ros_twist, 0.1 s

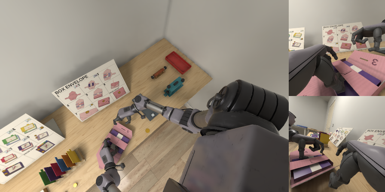R 406 -115 874, 7 58 -81, 76 50 42, 37, tips 15 11 115, 24 82 116, 5 43 74, -11 40 66, -27 38 59. L 395 20 832, 22 -64 -74, -88 20 -43, 37, tips 16 -11 114, 24 -82 115, 5 -43 74, -11 -40 66, -27 -38 60. Base. Camera 188 -50 1768, 18 -33 -93, -87 -49 0

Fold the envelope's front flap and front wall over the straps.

right_twist: {linear: {x: 0.000, y: -0.084, z: -0.101}, angular: {x: -0.17, y: 0.30, z: -0.27}}
right_gripper: {position: 0.036}
right_thumb: {thumb_x: 0.000, thumb_y: 0.000, thumb_z: 0.000}
right_index: {index_x: 0.000, index_y: 0.000, index_z: 0.000}
right_middle: {middle_x: 0.000, middle_y: 0.000, middle_z: 0.000}
right_ring: {ring_x: 0.000, ring_y: 0.000, ring_z: 0.000}
right_little: {little_x: 0.000, little_y: 0.000, little_z: 0.000}
left_twist: {linear: {x: 0.000, y: 0.000, z: 0.000}, angular: {x: 0.00, y: 0.00, z: 0.00}}
left_gripper: {position: 0.042}
left_thumb: {thumb_x: 0.000, thumb_y: 0.000, thumb_z: 0.000}
left_index: {index_x: 0.000, index_y: 0.000, index_z: 0.000}
left_middle: {middle_x: 0.000, middle_y: 0.000, middle_z: 0.000}
left_ring: {ring_x: 0.000, ring_y: 0.000, ring_z: 0.000}
left_little: {little_x: 0.000, little_y: 0.000, little_z: 0.000}
cmd_vel: {linear: {x: 0.000, y: 0.000}, angular: {z: 0.00}}
